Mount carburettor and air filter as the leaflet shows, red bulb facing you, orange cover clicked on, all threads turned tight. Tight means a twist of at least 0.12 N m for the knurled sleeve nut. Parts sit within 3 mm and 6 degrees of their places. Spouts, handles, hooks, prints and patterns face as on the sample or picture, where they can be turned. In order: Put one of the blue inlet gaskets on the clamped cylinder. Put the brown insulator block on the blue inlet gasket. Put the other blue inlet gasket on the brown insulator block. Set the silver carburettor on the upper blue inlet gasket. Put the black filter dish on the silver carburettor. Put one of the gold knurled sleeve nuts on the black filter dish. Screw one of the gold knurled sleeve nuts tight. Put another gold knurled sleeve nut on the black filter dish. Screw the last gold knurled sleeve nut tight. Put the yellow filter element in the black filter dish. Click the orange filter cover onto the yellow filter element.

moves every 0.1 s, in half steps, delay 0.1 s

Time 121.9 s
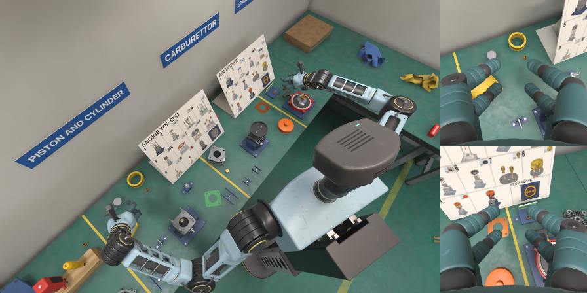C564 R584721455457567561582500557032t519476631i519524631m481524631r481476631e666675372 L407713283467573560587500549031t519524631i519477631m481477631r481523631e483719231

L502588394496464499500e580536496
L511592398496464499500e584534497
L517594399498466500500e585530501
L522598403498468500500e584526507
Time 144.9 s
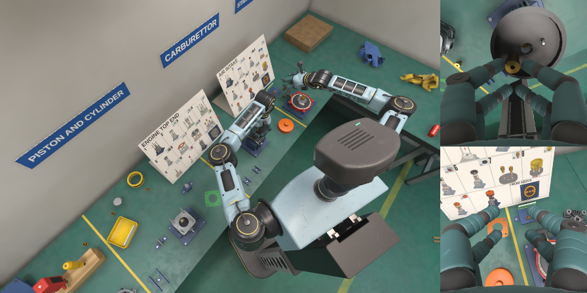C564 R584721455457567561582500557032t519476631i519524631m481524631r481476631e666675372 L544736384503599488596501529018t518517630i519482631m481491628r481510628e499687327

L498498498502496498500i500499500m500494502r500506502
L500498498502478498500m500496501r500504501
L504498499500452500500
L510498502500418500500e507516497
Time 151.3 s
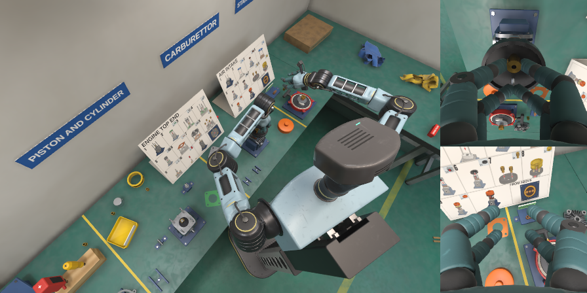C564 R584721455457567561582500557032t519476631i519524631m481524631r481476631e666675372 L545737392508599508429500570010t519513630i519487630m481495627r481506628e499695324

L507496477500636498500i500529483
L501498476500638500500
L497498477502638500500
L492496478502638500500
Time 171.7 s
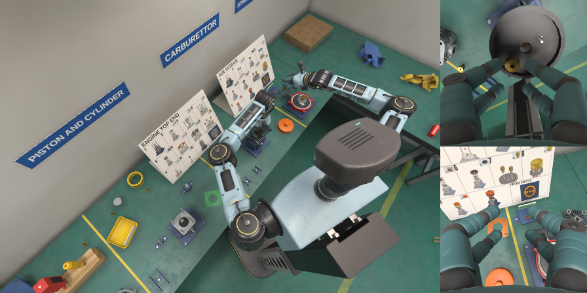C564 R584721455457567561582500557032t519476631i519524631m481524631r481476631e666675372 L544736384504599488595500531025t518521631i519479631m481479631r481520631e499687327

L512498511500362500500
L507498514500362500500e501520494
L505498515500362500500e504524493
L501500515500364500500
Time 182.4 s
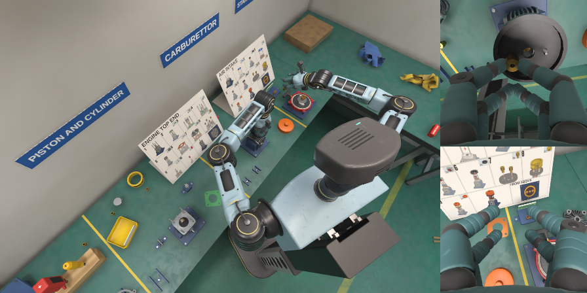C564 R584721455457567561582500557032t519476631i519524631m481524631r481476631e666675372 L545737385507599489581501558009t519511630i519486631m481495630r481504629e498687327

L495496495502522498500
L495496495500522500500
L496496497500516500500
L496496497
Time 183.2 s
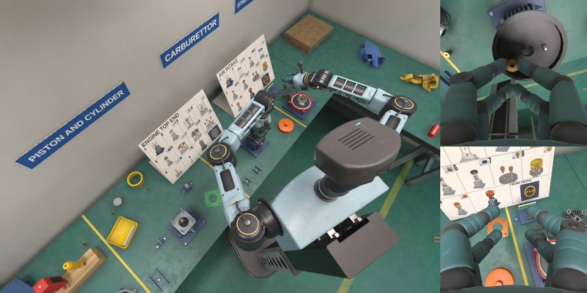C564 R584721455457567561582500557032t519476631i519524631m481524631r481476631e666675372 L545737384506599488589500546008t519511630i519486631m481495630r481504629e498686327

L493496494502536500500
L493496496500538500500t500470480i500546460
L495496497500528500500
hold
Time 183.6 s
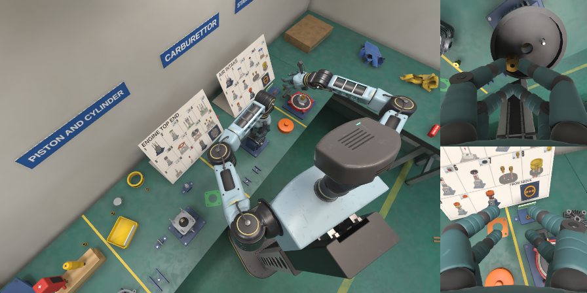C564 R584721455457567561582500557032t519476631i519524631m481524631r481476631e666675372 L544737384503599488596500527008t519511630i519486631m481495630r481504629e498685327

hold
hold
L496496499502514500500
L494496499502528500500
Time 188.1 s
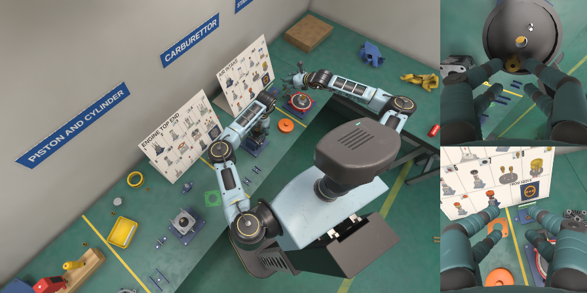C564 R583721455457567561582500557032t519476631i519524631m481524631r481476631e665675373 L541736384496599488597501476026t519521631i519479631m481478631r481522631e498682328

R399454473 L456434475510490500500e440470483
R391458455498502498500 L429438457514480501500e407468464
R391464436 L408442442518474500500e389472446
R399476416500502498500 L397446434520470500500
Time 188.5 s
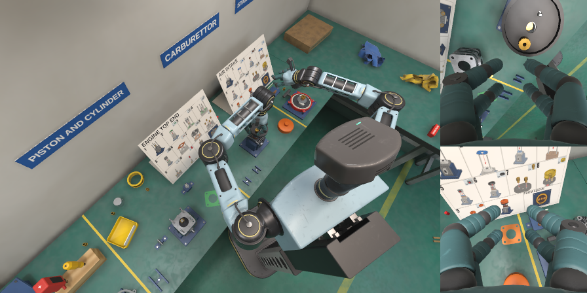C564 R568714452458568560582501557031t519477631i519524631m481524631r481477631e657676379 L535724381497600493598502481026t518521631i519479631m481478631r481521631e488677325

R408484403500502500500 L392446430520470500500
R415494397498502500500 L392446430520468500500
R420498395498502500500 L392446432520468500500
R420500393e430506524 L389450436520468502500
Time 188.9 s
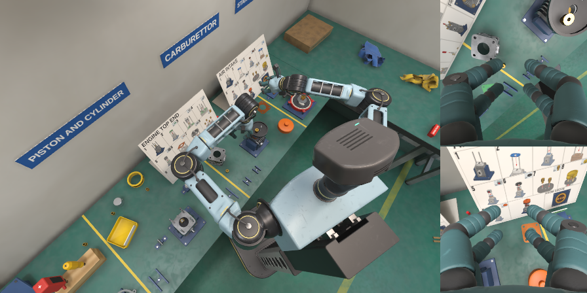C564 R552711439459568561583500556031t519477631i519524631m481524631r481477631e647678384 L519716371497600505600503497026t518521631i519479631m481478631r481521631e468674310

R418498393498502500500 L386452437520468502500
R418498393 L383456443522468504500
R418498393498502498500 L380460448522468504500
R420498393498502498500 L377466454521468506500
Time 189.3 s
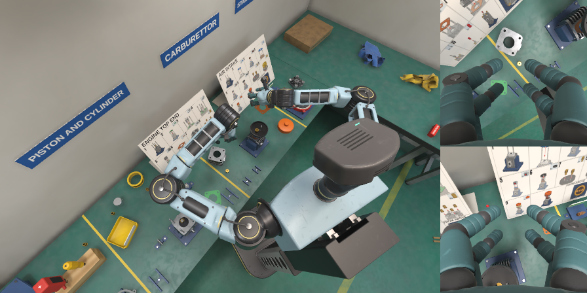C564 R536711418460569561584500554031t519477631i519524631m481524631r481477631e634679388 L497706360494598519598502519026t518521631i519479631m481478631r481521631e454672291

R422500394 L373470461521468508500
R422502394498502500500 L372476469520468510500
R424504392 L370482475520466510500
R426514393498500500500 L371488483520466512500
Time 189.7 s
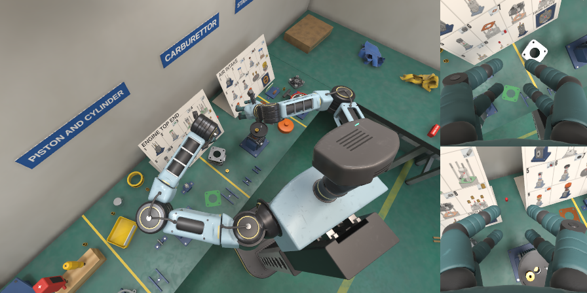C564 R523711402462570561585500553031t519477631i519524631m481524631r481477631e615681389 L477701354487595529593502535026t518521631i519479631m481478631r481521631e449671271

R433528392496500499500e395498474 L369494489519468514500
R442546396e402480471 L371496493519468514500
R453562400498502500500e411484467 L370498495519468514500
R468578408e425496466 L372500498519468514500
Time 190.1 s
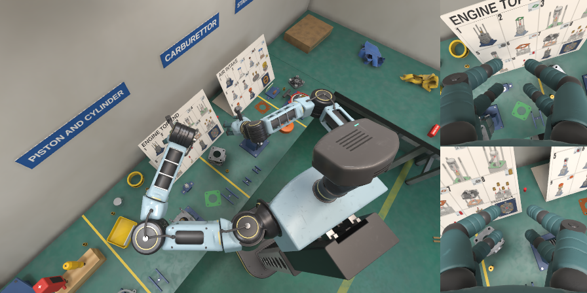C564 R510715383463571560585500553031t519477631i519524631m481524631r481477631e596681385 L453700352474590536584502554026t518521631i519479631m481478631r481521631e448671259

R481592416e436508464 L373500500519470516500
R493604427498500500500e450524465 L384500500517472516500
R501612435e456524466 L398500499516474513500
R508616442e462530466 L418498499512478511500
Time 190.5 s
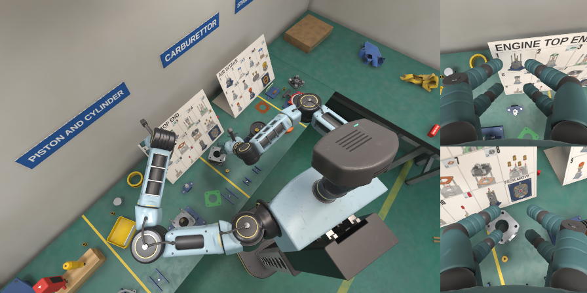C564 R503732366464571560586500552031t519477631i519524631m481524631r481477631e583681379 L427700351459582540571501570026t518521631i519479631m481478631r481521631e449671255

R513614448498500500500e465530464 L441498500511484508500
R514606454e469528465 L467498501
R513592458e474532466
R511574466498500500500e480532469 L498498500
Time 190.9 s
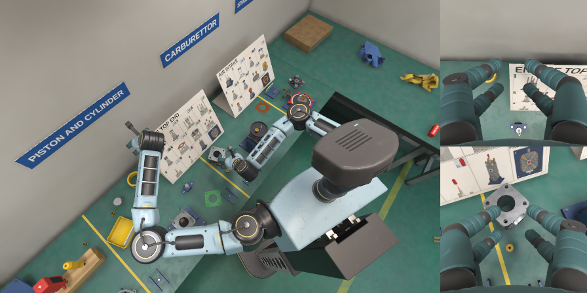C564 R504752356464572560586500551031t519477631i519524631m481524631r481477631e577687373 L414700351451577540563500577026t518521631i519479631m481478631r481521631e449672254

R508554473
R505532485
hold
hold
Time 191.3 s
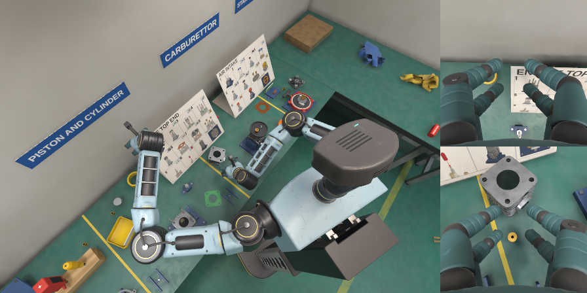C564 R505763351464572560586500551031t519477631i519524631m481524631r481477631e574691368 L414699352450577540563500578026t518521631i519479631m481478631r481521631e449672254

hold
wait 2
L504498499
R504498501 L508498502
hold
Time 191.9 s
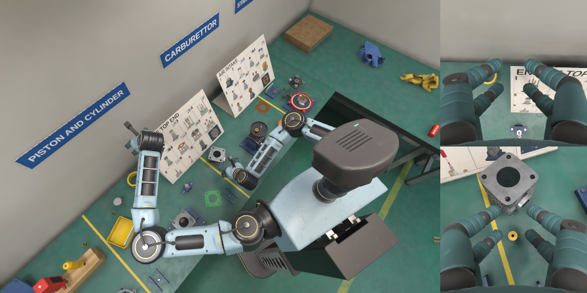C564 R506764351464572559586500551031t519477631i519524631m481524631r481477631e574692368 L414700352450577540563500578026t518521631i519479631m481478631r481521631e449672254

hold
hold
hold
R500518498
R496538497
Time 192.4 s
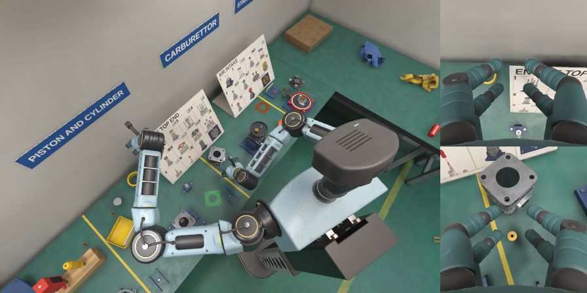C564 R506764351464572559586500551031t519477631i519524631m481524631r481477631e574692368 L414700352450577540563500578026t518521631i519479631m481478631r481521631e449672255

R496548497
R498548498
R502542500
R504536499
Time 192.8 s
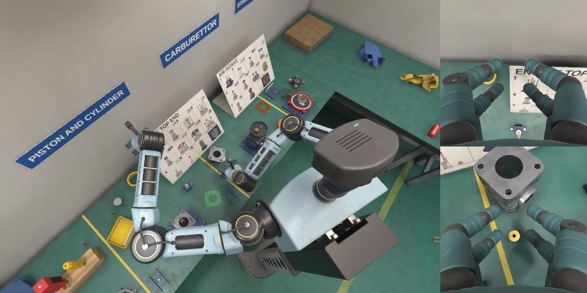C564 R505771351465572560586500551031t519477631i519524631m481524631r481477631e573695365 L414700352450577540563500578026t518521631i519479631m481478631r481521631e449672255

hold
R502508498
hold
Rt500505500i500494500m500494500r500505500
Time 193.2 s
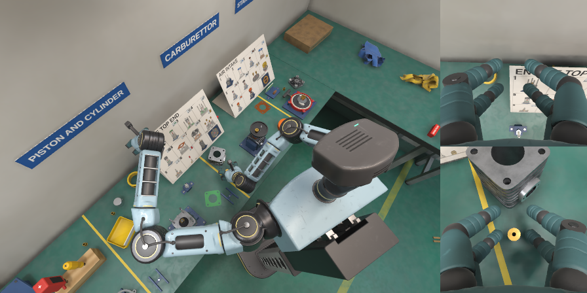C564 R505776351464572559586500551031t519477631i519524631m481524631r481477631e573698364 L414700352450577540563500578026t518521631i519479631m481478631r481521631e449672255

Rt500510500m500490500r500510500
Rt500504500i500494500m500495500r500505500
Rt500504500i500494500m500495500r500505500
Rt500501500i500497499m500497499
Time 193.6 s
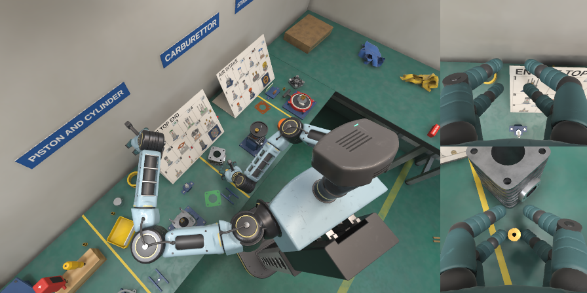C564 R505776351464572559586500551018t519484631i519519631m481517631r481483631e573698364 L414700352450577540563500578026t518521631i519479631m481478631r481521631e449672255

Rt500505499i500493498m500492498r500507498
Rt500501500i500497499m500498499r500502499
Rt500503499i500493498m500493498r500506498
Rt500505498i500491497m500489496r500511496
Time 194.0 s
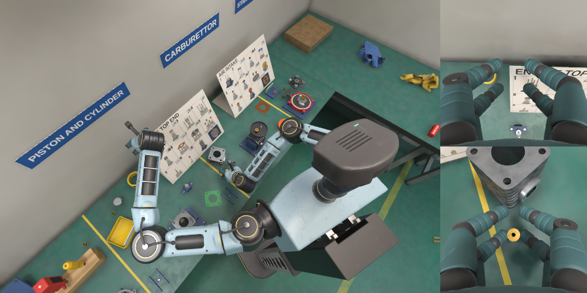C564 R505776351464572559586500551010t519487630i519513630m481514631r481485631e573698364 L414700352450577540563500578026t518521631i519479631m481478631r481521631e449672255

Rt500506497i500490496m500488495r500512495
Rt500504498r500512495
Rt500496502i500508503m500500501r500500501
Rt500495503
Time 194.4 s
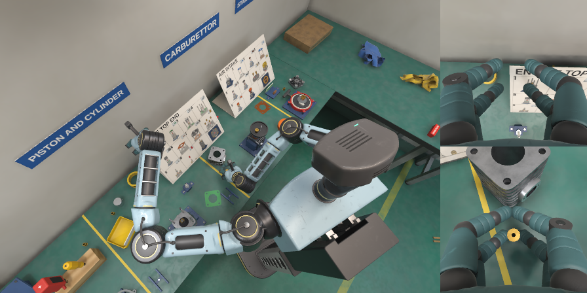C564 R505776351464572559586500551000t519491628i519505627m481514630r481486630e573698364 L414700352450577540563500578026t518521631i519479631m481478631r481521631e449672255

hold
Rr500502500
R504496501
R504476501m500497499
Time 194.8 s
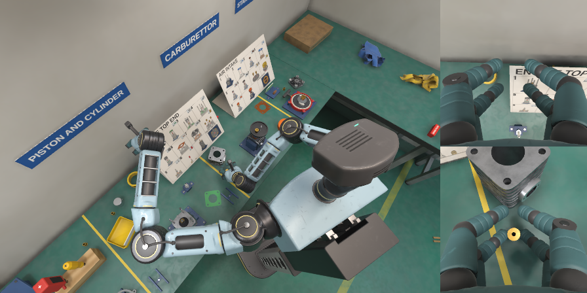C564 R505776351464572559586500551010t519487631i519513631m481515632r481485632e573698364 L414700352450577540563500578026t518521631i519479631m481478631r481521631e449672255

R504452501r500503499
R506426501500502500500
R509410506500504500500m500497499
R514392511500506500500
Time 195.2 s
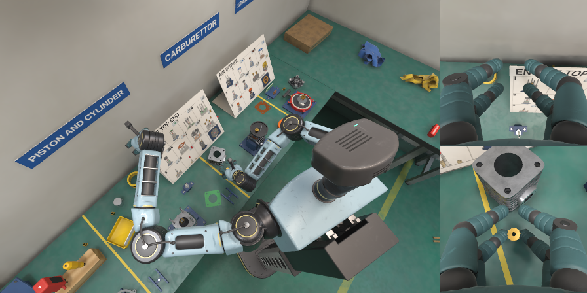C564 R505769351464572559586500551011t519486631i519513631m481515632r481485632e574694366 L414700352450577540563500578026t518521631i519479631m481478631r481521631e449672255

R518380514500506500500m500496499r500503499
R519370516502506500500e510426533
R519368516502508500500m500496498r500504498e508414528
R525370519502510498500m500496498e515416528
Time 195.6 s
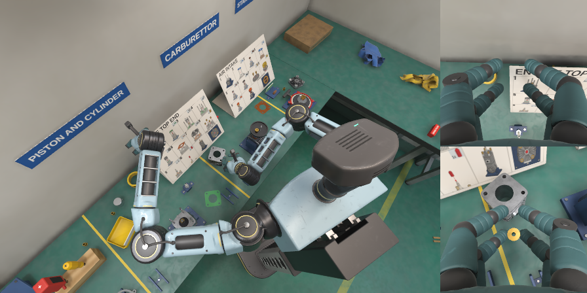C564 R507749354466572560587501549011t519486631i519513631m481515632r481485632e576684373 L414700352450577541563500578026t518521631i519479631m481478631r481521631e449672255

R532374525500512498500
R547386540500518498500e537426530 L504498499e500502502
R560400555500524500500m500495499r500504499e547420530 Le500502502
R577424569502530500500e559414531
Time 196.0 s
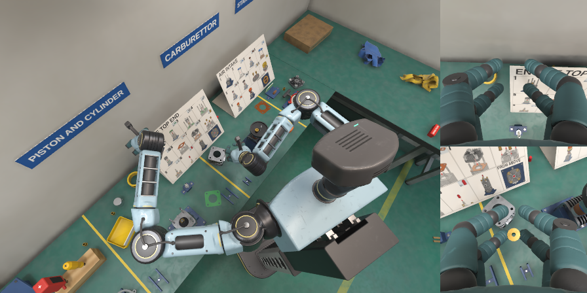C564 R513727358470573562590500543011t519486631i519513631m481514631r481486631e580670378 L414700352450577541563500578026t518521631i519479631m481478631r481521631e449672255

R588448580502534500500m500495498r500505499e569434531
R595472585500538498500m500495498e574446528
R598488588500540498500e577458524
R598504588500540498500e581474525
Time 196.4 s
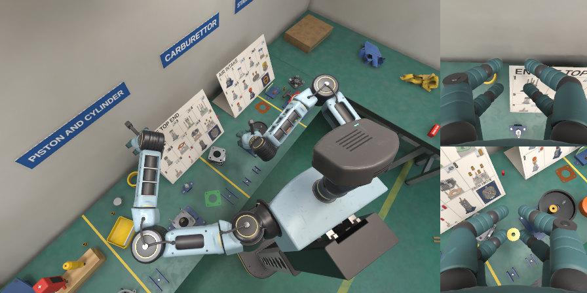C564 R527716371482572567597501525011t519486631i519513631m481514631r481485631e592657384 L414700352450577541563500578026t518521631i519479631m481478631r481521631e449672255

R597518586500538498500r500506498
R586532575500534500500
R572542564500528500500m500495498
R555544548500520500500
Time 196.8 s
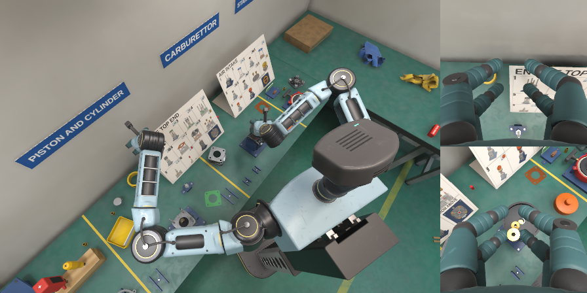C564 R541718385496572569600500506011t519486631i519513631m481514631r481486632e606655388 L414700352450577541563500578026t518521631i519479631m481478631r481521631e449672255

R538538532500514498500
R523524517m500494498
R513512507500504500500r500507497
hold
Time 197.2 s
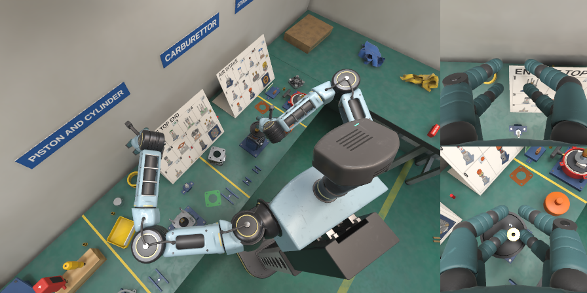C564 R551725393504572569600500494011t519486631i519513631m481514631r481486632e611658389 L414700352450577540563500578026t518521631i519479631m481478631r481521631e449672255

hold
R502498498
R500500502
R495506515
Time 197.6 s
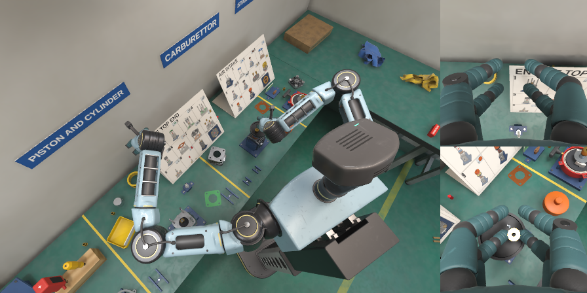C564 R551726393505572569600500493011t519486631i519513631m481514631r481486631e612659389 L414700352450577540563500578026t518521631i519479631m481478631r481521631e449672255

R490516529
R490522529m500493498
R491522523r500507498
R498516510
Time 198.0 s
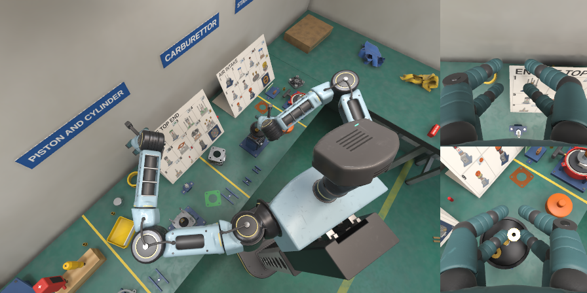C564 R550728397505572569600500493011t519486631i519513631m481514631r481486631e611660389 L414700352450577540563500578026t518521631i519479631m481478631r481521631e449672255

R501508504502500500500
hold
hold
hold
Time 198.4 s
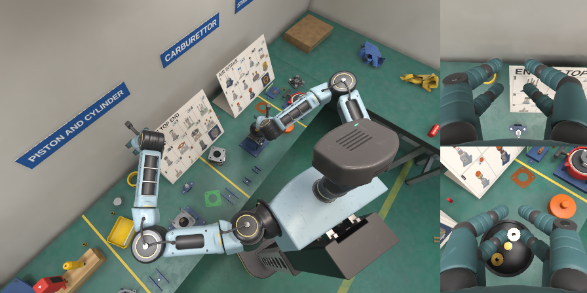C564 R549730399505572569600500493011t519486631i519513631m481514631r481486631e611661389 L414700352450577540563500578026t518521631i519479631m481478631r481521631e449672255

Rm500492497
R502500498498500500500
R502504498
R502506498r500508497
R504506499
R504506499
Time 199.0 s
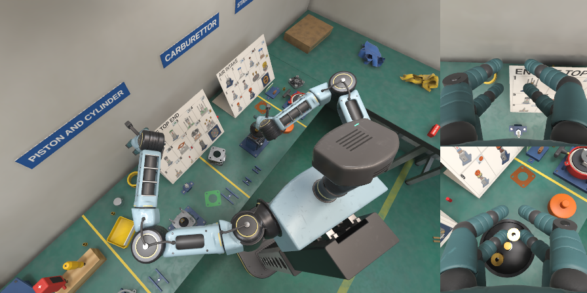C564 R549731399505572569600500493011t519486631i519513631m481514631r481486631e610661389 L414700352450577540563500578026t518521631i519479631m481478631r481521631e449672255

R504506499
R502506498m500492497
R502506498
R502508498
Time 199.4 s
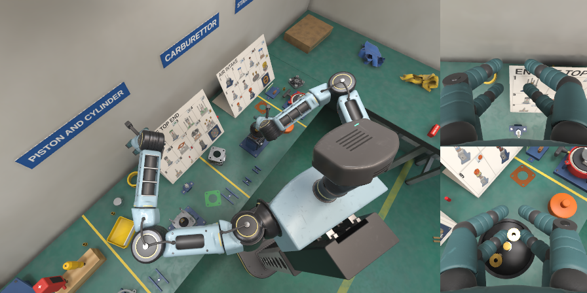C564 R549732399505573569600500493011t519486631i519513631m481514631r481486631e610662390 L414700352450577540563500578026t518521631i519479631m481478631r481521631e449672255

R502510498
R502512498
R502512498m500491497
R502512498r500508497
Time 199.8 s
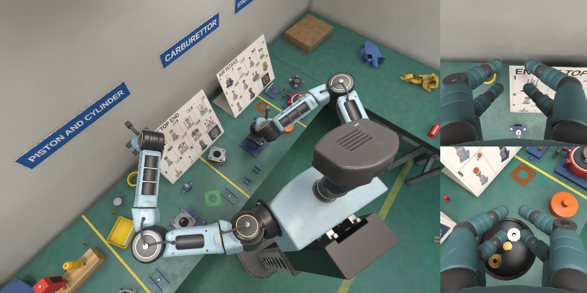C564 R549734399505572569600500493011t519486631i519513631m481514631r481486631e610663390 L414700352450577540563500578026t518521631i519479631m481478631r481521631e449672255

R502498500
hold
hold
hold
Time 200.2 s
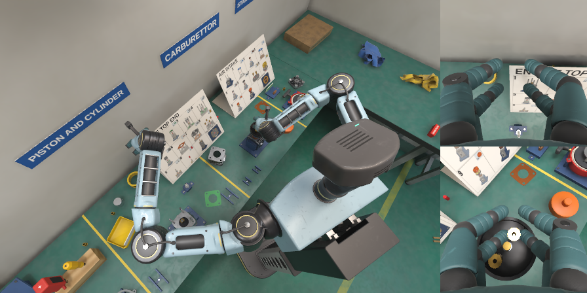C564 R549734399505573569600500493011t519486631i519513631m481514631r481487631e610663390 L414700352450577540563500578026t518521631i519479631m481478631r481521631e449672255

hold
hold
Rt500491500i500509500m500500497r500498498
R502498498m500502497r500496498
Rm500503498r500495499
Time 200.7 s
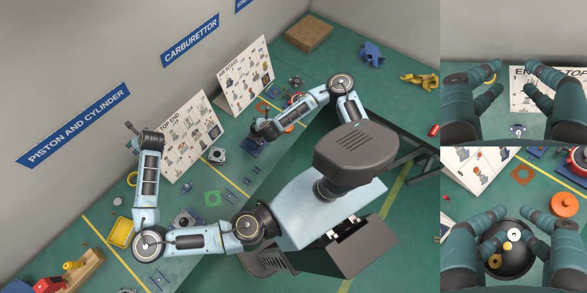C564 R549734399505573569600500493019t519482631i519517631m481515630r481485630e610663390 L414700352450577540563500578026t518521631i519479631m481478631r481521631e449672255

Rm500503499r500494500
Rm500505501r500494501
Rm500505502
Rr500498501
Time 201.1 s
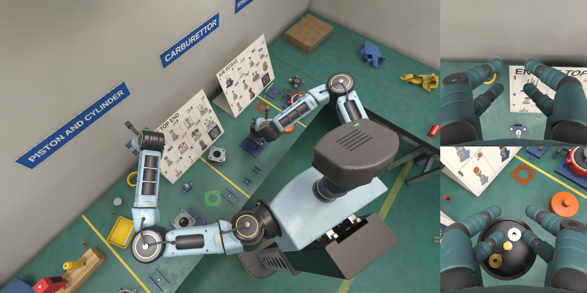C564 R549734399505573569600500493028t519478631i519522631m481519630r481479630e610663390 L414700352450577540563500578026t518521631i519479631m481478631r481521631e449672255

Rr500499501
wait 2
R504490499496500501500
R505482497487500501500
R503482496477500503500
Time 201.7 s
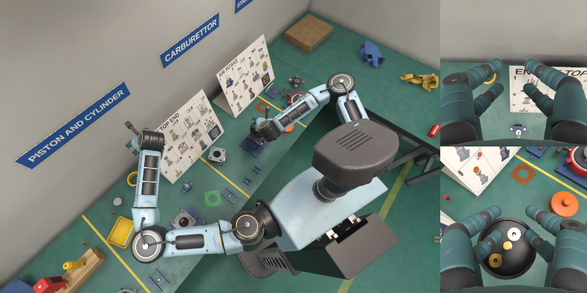C564 R549733399505574568600500493029t519478631i519522631m481522631r481477631e610663390 L414700352450577540563500578026t518521631i519479631m481478631r481521631e449672255

R503488496469500502500
R503492496460500504500
R503494495456500503500
R503494495454500505500
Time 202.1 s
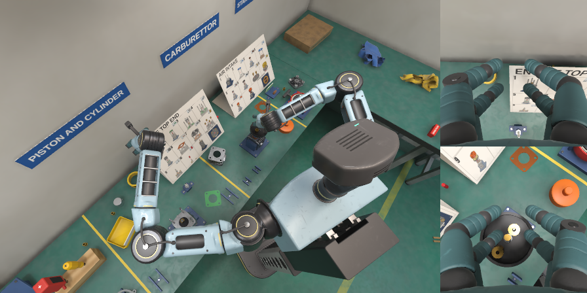C564 R549732398504585552600500493029t519478631i519522631m481522631r481477631e616661390 L414700352450577541563500578026t518521631i519479631m481478631r481521631e449672255

R503494495454500503500
R503494495454500503500
R501496494454500505500
R501498494452500504500
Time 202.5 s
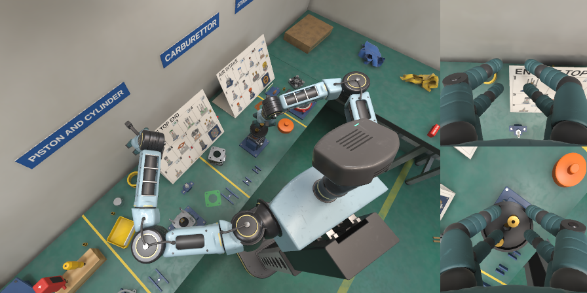C564 R549731396502596526600500493029t519478631i519522631m481522631r481477631e622663390 L414700352450577540563500578026t518521631i519479631m481478631r481521631e449672255

R503500495452500504500
R503502495454500503500
R503504495454500503500
R503504495454500503500
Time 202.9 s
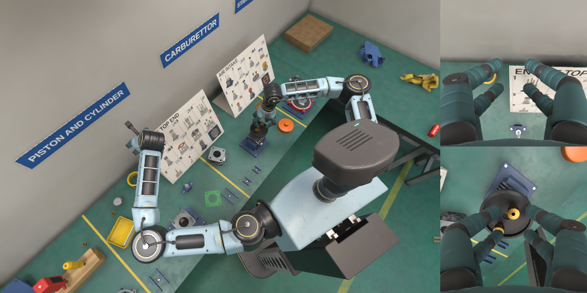C564 R549731395500600498600500493029t519478631i519522631m481522631r481477631e625666390 L414700352450577540563500578026t518521631i519479631m481478631r481521631e449672255

R503506495454500503500
R501504494458500504500
R501506494465500503500t500501500
R501512496473502503500t500504499i500495499m500494499r500506499
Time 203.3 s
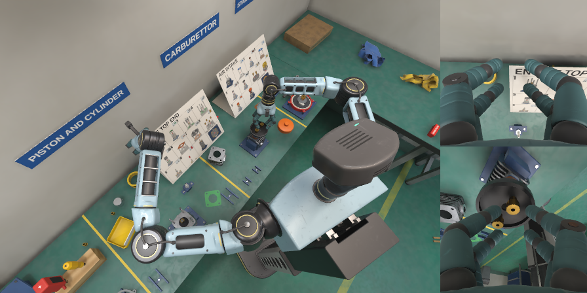C564 R549732393498596471600500493029t519478631i519522631m481522631r481477631e624670390 L414700352450577540563500578026t518521631i519479631m481478631r481521631e449672255

R503520496481502502500t500502500i500498500m500498500r500502500
R505518497t500503499i500496499m500495499r500505499
Rt500500501i500500501m500501500r500499500
Rr500499500
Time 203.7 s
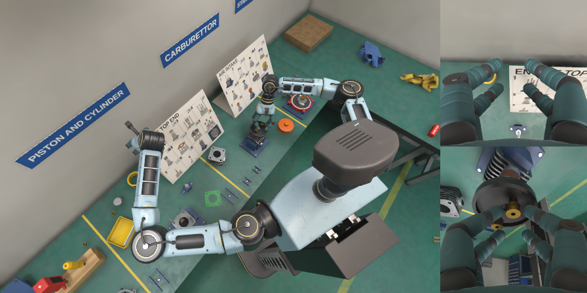C564 R549735392497592461600500492022t519481631i519519630m481518630r481481631e623673390 L414700352450577540563500578026t518521631i519479631m481478631r481521631e449672255

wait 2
R500500500502498500500t500506500i500495500m500496501r500504501
R498498500502500500500
R498498500500518500500t500507499i500494499m500496500r500504500
R498498500500544500500i500495500m500494500r500506500
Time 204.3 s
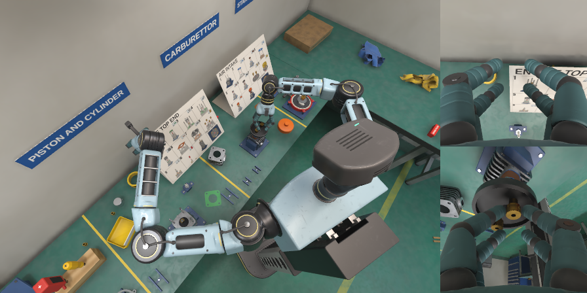C564 R548735393497592461600500492016t519484632i519517631m481517631r481482631e623673390 L414700352450577540563500578026t518521631i519479631m481478631r481521631e449672255

R496500501500576500500t500505498i500493498m500493498r500507498
R493500503500602500500t500512495i500481492m500483492r500517492e558488494
R493498505500616502500t500519490i500471484m500475485r500525485
R494498507500622502500t500520489i500469482m500477485r500523485
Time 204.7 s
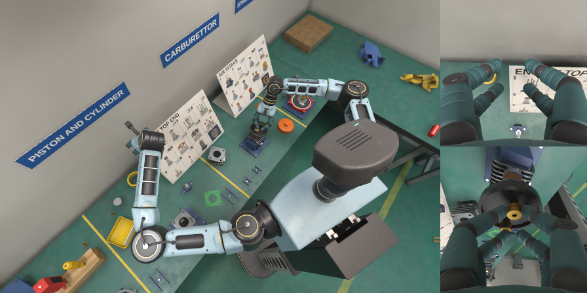C564 R547735393483592466589500455011t518487631i519515631m481509629r481491629e629673390 L414700352450577540563500578026t518521631i519479631m481478631r481521631e449672255

R496498507500624500500t500520490i500469482m500480488r500520488
R496498507500624500500
R498498508500624502500
R500498508500624502500
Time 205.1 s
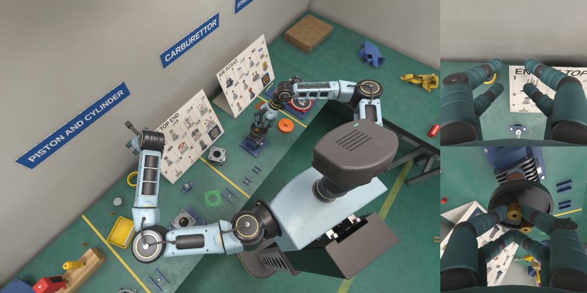C564 R545735395464593487535500406009t518488630i519514631m481505627r481495627e639670388 L414700352450577540563500578026t518521631i519479631m481478631r481521631e449672255

R504498509500624502500
R504498509500620500500t500515493i500476488m500485492r500515492
R505496507500604500500t500505498i500491497m500495498r500505498
R504496503500576500500t500499500i500501500m500501500r500499500
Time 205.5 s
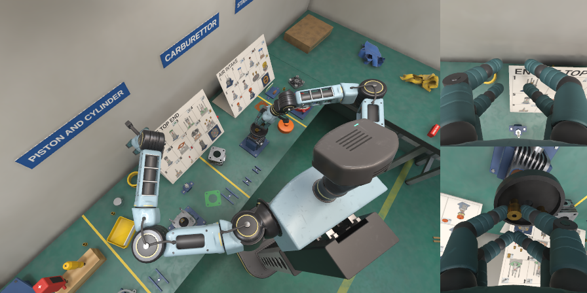C564 R545735398464592515462500408010t518488630i519514631m481505627r481495627e640669387 L414699352450577540563500578026t518521631i519479631m481478631r481521631e449672255

R502498500500526500500t500497500i500504500m500503500r500497500e485494503
R499498496500472500500t500496500i500505500m500505500r500495500
R500500492500420500500t500494500i500507500m500509502r500491502
R500500488500384500500t500494500i500504500m500510503r500490503
